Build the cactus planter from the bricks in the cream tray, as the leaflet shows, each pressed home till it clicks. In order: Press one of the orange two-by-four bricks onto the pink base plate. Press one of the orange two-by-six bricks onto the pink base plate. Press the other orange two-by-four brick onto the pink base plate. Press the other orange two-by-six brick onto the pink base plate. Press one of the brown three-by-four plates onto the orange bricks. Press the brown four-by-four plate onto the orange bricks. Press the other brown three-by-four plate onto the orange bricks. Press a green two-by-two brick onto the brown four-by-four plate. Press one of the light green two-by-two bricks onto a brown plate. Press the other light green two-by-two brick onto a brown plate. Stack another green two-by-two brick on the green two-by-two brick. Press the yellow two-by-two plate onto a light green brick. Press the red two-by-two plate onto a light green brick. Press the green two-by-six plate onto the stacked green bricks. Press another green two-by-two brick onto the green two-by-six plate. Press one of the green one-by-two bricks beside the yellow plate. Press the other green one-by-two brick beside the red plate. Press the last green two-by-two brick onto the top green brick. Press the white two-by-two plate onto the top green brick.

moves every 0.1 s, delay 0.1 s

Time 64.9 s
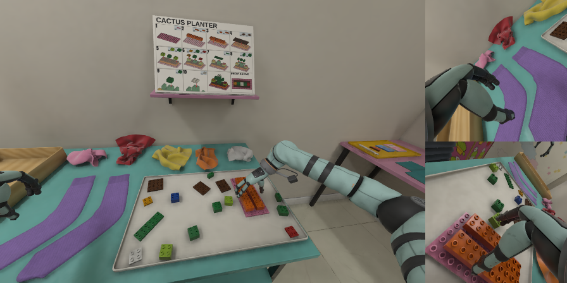C530 R544611343500600500402500481081t512489603i518589604m503590605e609565291 L394579303500600500532500405053t513494604i518428606m503428605e375522211 E485518

R504500500
R502505499
R500510499
R500511499
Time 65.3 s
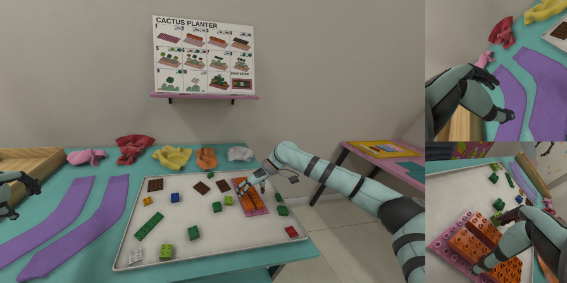C530 R546612343500600500402500481081t512489603i518589604m503590605e609565290 L394579303500600500532500405053t513494604i518428606m503428605e375522211 E485518

R500509499
R500506499
R500504499
R500502499
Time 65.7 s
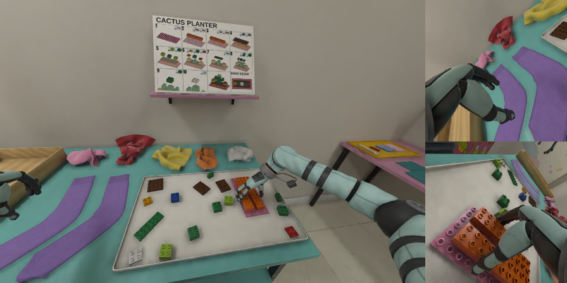C530 R546617343500600500402500481081t512489603i518589604m503590605e609568290 L394579303500600500532500405053t513494604i518428606m503428605e375522211 E485518

hold
hold
hold
R502498499t500510501i500495501m500494500
R504498499t500516501i500489501m500489500
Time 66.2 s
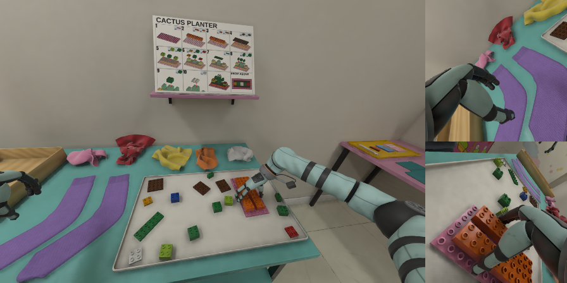C530 R546618343500600500402500481081t512489603i518589604m503590605e608568290 L394579303500600500532500405053t513494604i518428606m503428605e375522211 E485518

R504498500i500488501m500488500
R504499500t500503500i500499500m500489500
Rt500501501i500501501m500503500
Rt500504501i500499501m500504500
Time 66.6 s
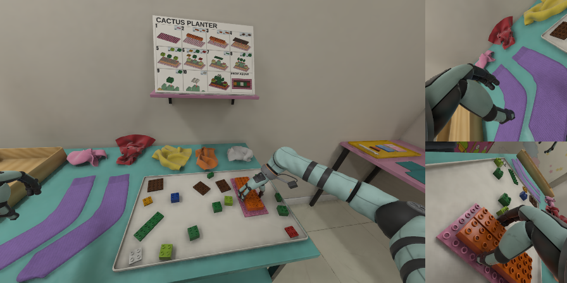C530 R547618343500600500402500481063t513503604i518579606m503578605e609568290 L394578303500600500532500405053t513494604i518428606m503428605e375522211 E485518

Rt500509501i500494501m500503500
Rt500512500i500491500m500496500
hold
R500498499
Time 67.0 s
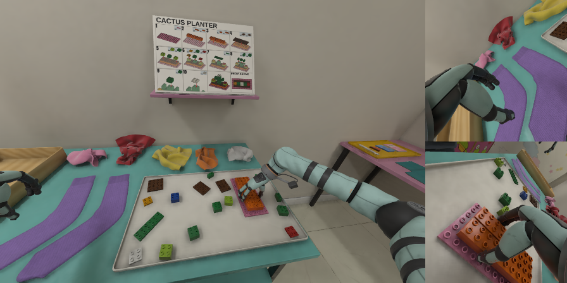C530 R547618343500600500402500481061t513505605i518578606m503580606e609568290 L394579303500600500532500405053t513494604i518428606m503428605e375522211 E485518

Ri500493500
hold
Rt500509499
hold
Rm500497500
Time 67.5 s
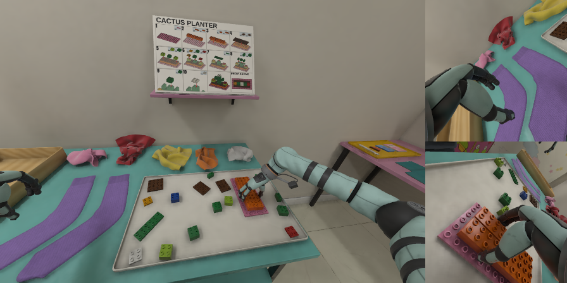C530 R547618343500600500402500481059t513506605i518577606m503578606e609568290 L394578303500600500532500405053t513494604i518428606m503428605e375522211 E485518

hold
R500498498
hold
R500497499t500505500i500497500m500499500
Rt501500500i500501500m500501500
R500496499t500499500
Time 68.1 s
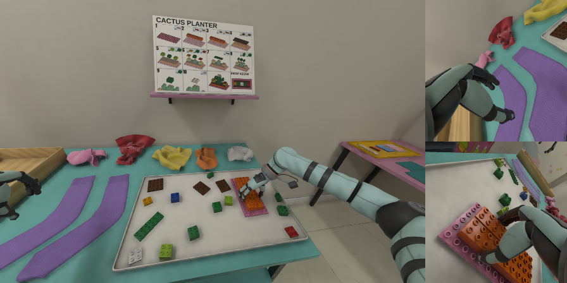C530 R547618343500600500402500481060t513506604i518577606m503578606e609568289 L394578303500600500532500405053t513494604i518428606m503428605e375522211 E485518

R500495499t500498500i500502500m500502500
R500492499t500498500i500502500m500502500
R500487499t500497500i500503500m500503500
R500485499t500495500
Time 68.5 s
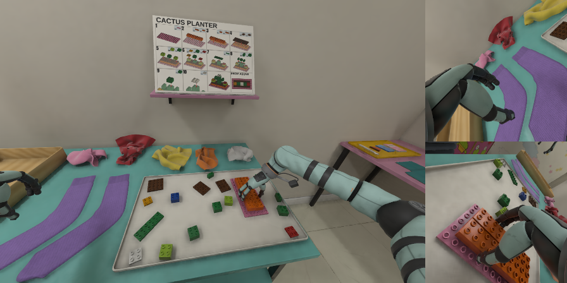C530 R547616343500600500402500481064t513504604i518580605m503580606e609567290 L394579303500600500532500405053t513494604i518428606m503428605e375522211 E485518

R500487499t500495500i500501500m501500500
R500491499t500496500i500499500m500499500
R500495499m500499500
hold
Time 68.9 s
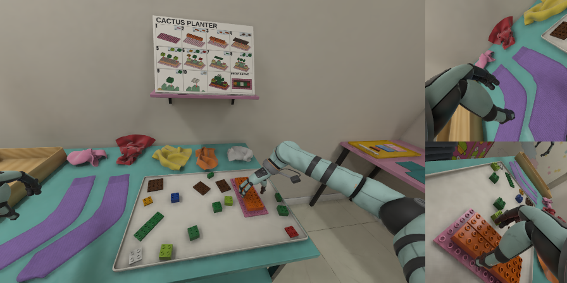C530 R547611343500600500402500481070t513499604i518582605m503581606e610565290 L394579303500600500532500405053t513494604i518428606m503428605e375522211 E485518

hold
R499498498t500506500i500495500m500495500
Rt500512500i500489500m500489500
R498499498t500512500i500488500m500489500
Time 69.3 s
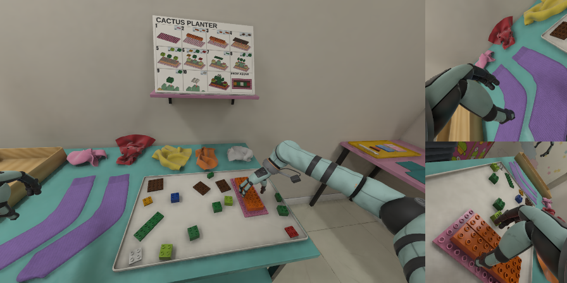C530 R547611343500600500402500481066t513500605i518578605m503579606e610565290 L394579303500600500532500405053t513494604i518428606m503428605e375522211 E485518

R498499499t500511500i500489500m500488500
R498499499t500511500i500489500m500488500e497498503
R498499498t500511500i500488500m500488500
R498499498t500510500i500488500m500487500
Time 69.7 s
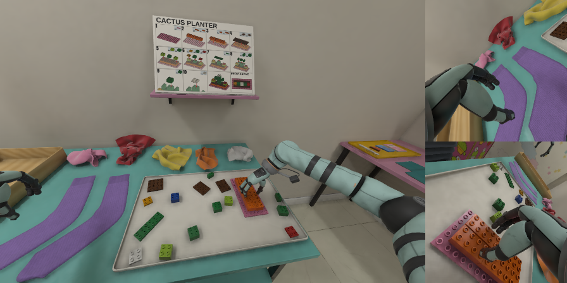C530 R546611343500600500402500481037t513514605i518564606m503564606e609565290 L394579303500600500532500405053t513494604i518428606m503428605e375522211 E485518

R498499498t500510500i500487500m500487500
R498499498t500510500i500494500m500494500
R498499498500499500500t500509500i500493500m500494500
R498499499t501508497i499492497m500495498
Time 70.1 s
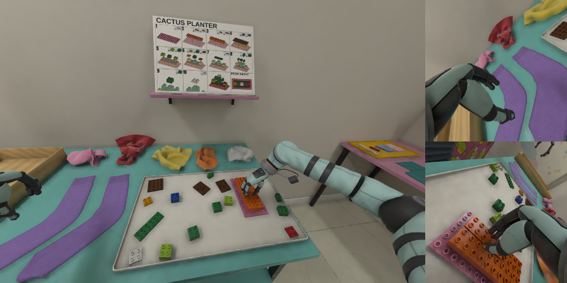C530 R545611342500600500402500481013t513526605i518552606m503551606e609564290 L394579303500600500532500405053t513494604i518428606m503428605e375522211 E485518

R498499499t500501500i500497500m500497500
R498499498t500506499i500496499m500497499
R498499498t501515495i500491497m501495498
R498499498t499500500i500501500m501500500
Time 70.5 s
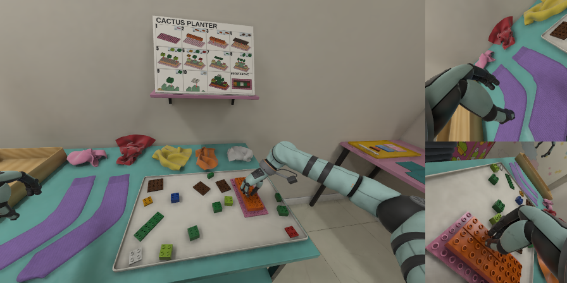C530 R544612342500600500402500480003t513531604i518546605m503547605e609565291 L394579303500600500532500405053t513494604i518428606m503428605e375522211 E485518

R498499499m500502501
R498499499t500494502
R498499498
R498501498
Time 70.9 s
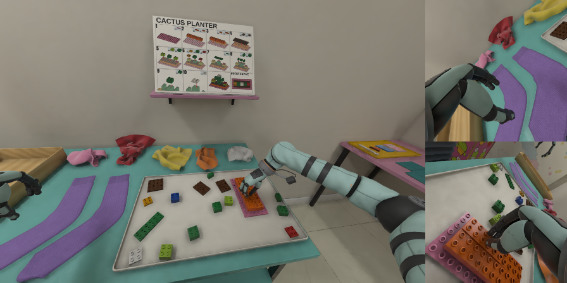C530 R543612342500600500402500480004t512531604i518548605m504548605e608565291 L394579303500600500532500405053t513494604i518428606m503428605e375522211 E485518

R499504499
R500506499
R501508499
R502511499500500500500
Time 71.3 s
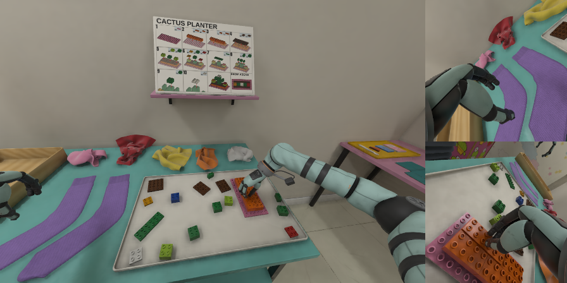C530 R542613342500600500402500480005t512530604i518547605m503547605e608566292 L394579303500600500532500405053t513494604i518428606m503428605e375522212 E485518

R502515499i500501501
R502517500
R502516500t501501500m500502501
Rt501502500i501503501
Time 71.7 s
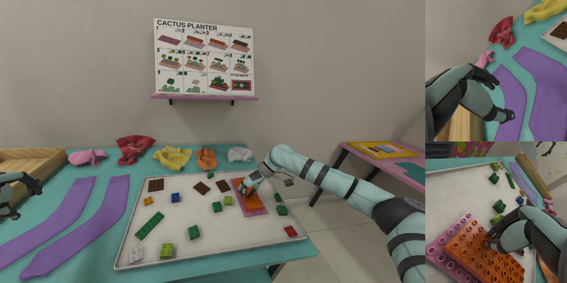C530 R542614343499600501402500480005t512529605i517546605m503547605e608567293 L394579304500600500532500405053t513494604i518428606m503428605e376522213 E485518

Rm500503501
Ri501504502
R503517500t501503500i500505502
R503515500m500503501
R503507500t501503500i500506502
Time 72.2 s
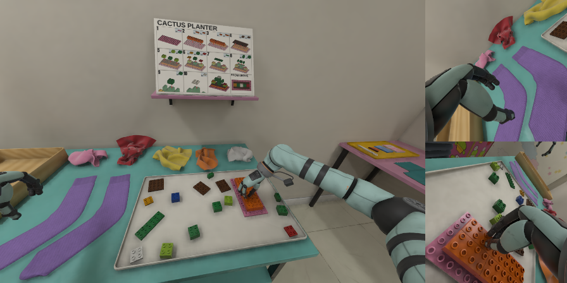C530 R542614344500600501402500480005t512529605i518546605m504548605e608567293 L394579304500600500532500405053t513494604i518428606m503428605e376522214 E485518

R502498500i501507501m500503501
R502494500t502502499i501507501
R501491499t501500499m500501500
R500486497t500499500i500499500m500499500
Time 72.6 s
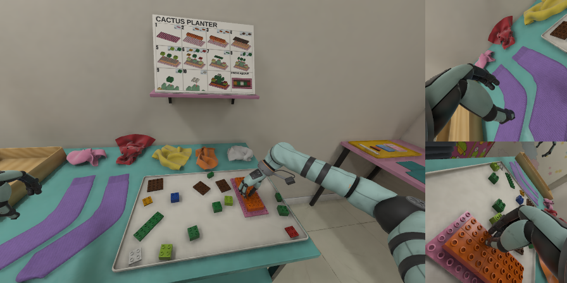C530 R543612342500600500402500480007t513532604i518552606m504551606e608566290 L394579303500600500532500405053t513494604i518428606m503428605e375522211 E485518

R500484496t499498500i499496499m500498499
R500489498m500498500
R499497499
R499504499i500499500
